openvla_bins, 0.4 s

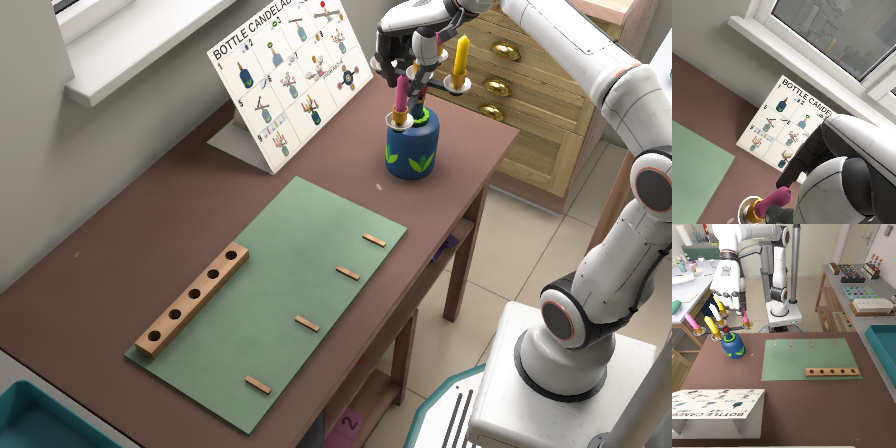R 122 -258 1359, -2 67 74, -80 -46 39, 9, tips 21 45 176, 22 88 177, 10 64 90, -15 61 80, -31 59 73. Camera 1934, 1 -66 -75

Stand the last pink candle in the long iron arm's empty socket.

118 94 83 128 130 131 24 128 124 128 127 131 128 127 128 130 128 127 131 128 126 130
